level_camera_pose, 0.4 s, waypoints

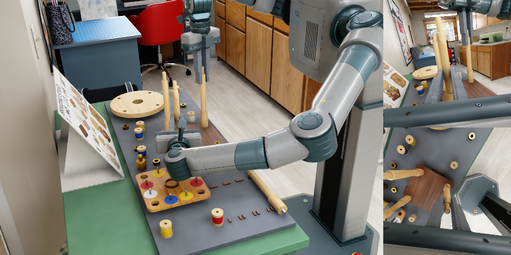R 10 527 1313, 0 100 0, 78 0 62, 19. L -75 589 1144, -6 0 100, 100 0 6, 19. Base. Camera 749, -2 48 88, 100 5 0
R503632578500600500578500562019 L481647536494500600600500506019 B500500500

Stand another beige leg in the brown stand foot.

R503632578500600500565500576031 L481647536494500600600500506000
